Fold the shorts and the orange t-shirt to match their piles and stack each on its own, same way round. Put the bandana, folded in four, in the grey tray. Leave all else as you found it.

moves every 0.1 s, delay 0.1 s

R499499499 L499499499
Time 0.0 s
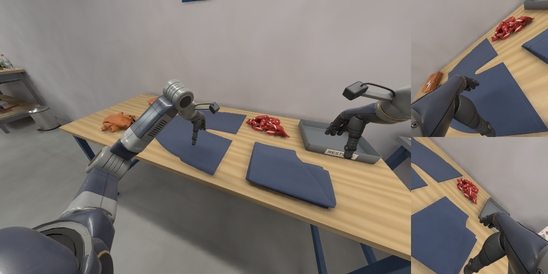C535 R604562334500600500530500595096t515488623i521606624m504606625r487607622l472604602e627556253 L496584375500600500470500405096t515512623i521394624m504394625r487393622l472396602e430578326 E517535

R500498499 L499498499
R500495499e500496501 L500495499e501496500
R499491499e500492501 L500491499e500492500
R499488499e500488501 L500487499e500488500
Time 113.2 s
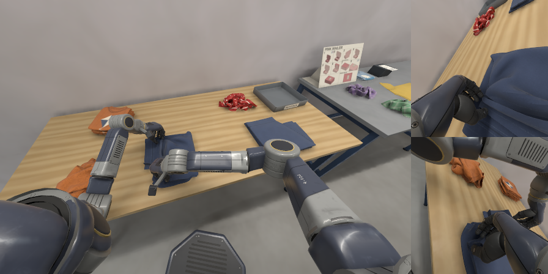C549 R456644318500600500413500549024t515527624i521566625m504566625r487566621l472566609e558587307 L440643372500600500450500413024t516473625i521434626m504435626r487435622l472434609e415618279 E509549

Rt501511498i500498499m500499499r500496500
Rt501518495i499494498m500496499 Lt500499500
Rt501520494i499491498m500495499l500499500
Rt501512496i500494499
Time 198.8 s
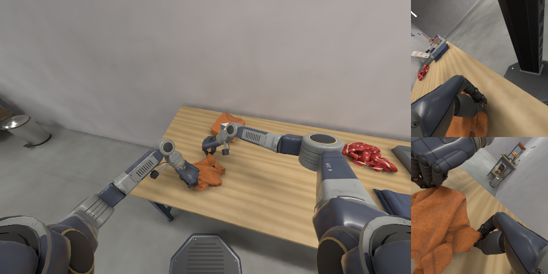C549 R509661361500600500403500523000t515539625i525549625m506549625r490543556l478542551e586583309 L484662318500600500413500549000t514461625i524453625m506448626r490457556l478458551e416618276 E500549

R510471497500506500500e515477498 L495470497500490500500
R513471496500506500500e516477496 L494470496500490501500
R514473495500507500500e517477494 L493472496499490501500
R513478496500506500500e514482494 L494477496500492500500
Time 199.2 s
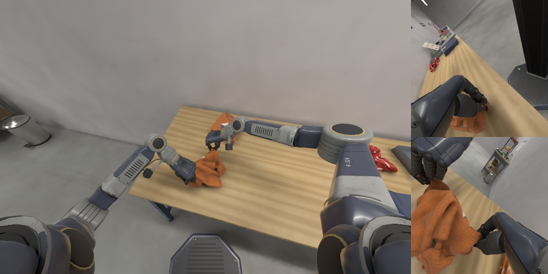C549 R514649360500600501405500532000t514539625i525549625m506549625r490543556l478542551e594571308 L482648317499600500406499535000t514461625i524453625m506448626r490457556l478458551e413618273 E500549

R510485497499504500500e508490496 L496484496500495500500
R505492498e503496498 L497491498
R501497499e500499500
Re500501500
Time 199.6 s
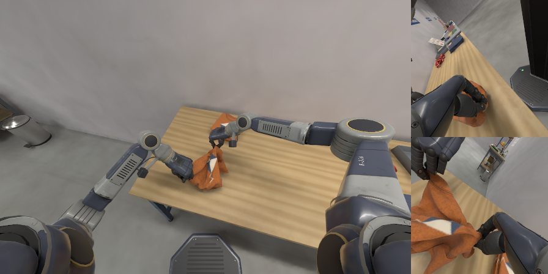C549 R517644360500600500407500537000t514539625i525549625m506549625r490543556l478542551e598566306 L480643316499600500404499529000t513461625i524453625m506448626r490457556l478458551e411617272 E500549

hold
hold
hold
hold
hold
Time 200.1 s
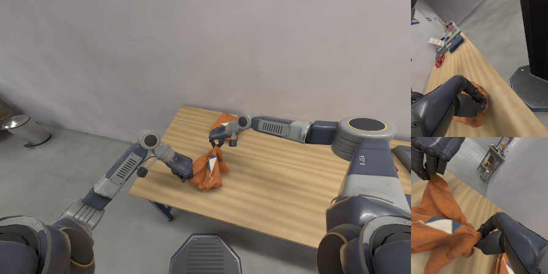C549 R517643360500600500407500537000t514539625i525549625m506549625r490543556l478542551e599565306 L480642316499600500404500529000t513461625i524453625m506448626r490457556l478458551e411617272 E500549

hold
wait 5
Re502512497
Re503526494
Re504531491
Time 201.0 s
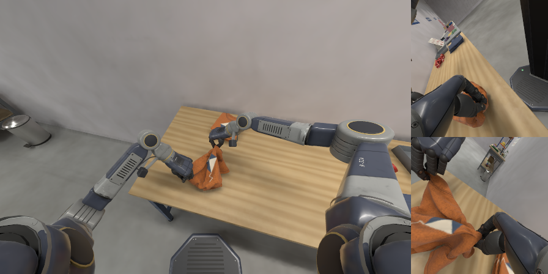C549 R517643359500600500407500537000t514539625i525549625m506549625r490543556l478542551e599567306 L480643316499600500404500529000t513461625i524453625m506448626r490457556l478458551e411617272 E500549

Re501534491
Re498536490
Re495535490
Re493533490
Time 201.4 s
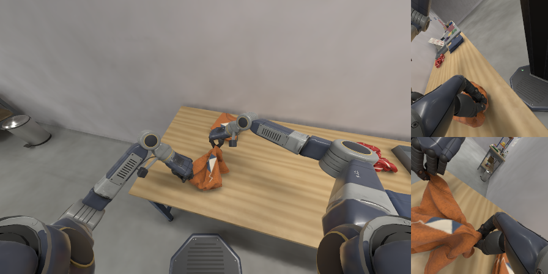C549 R517643360500600500407500537000t514539625i525549625m506549625r490543556l478542551e600582302 L480643316499600500404500529000t513461625i524453625m506448626r490457556l478458551e411617272 E500549

R500499499e491531490 L500499499500499500500
R503494497500503500500e497518492 L500495502
R507488496500507500500e505503494 L499490506500499500500
R511480496501511500500 L498483509500498500500
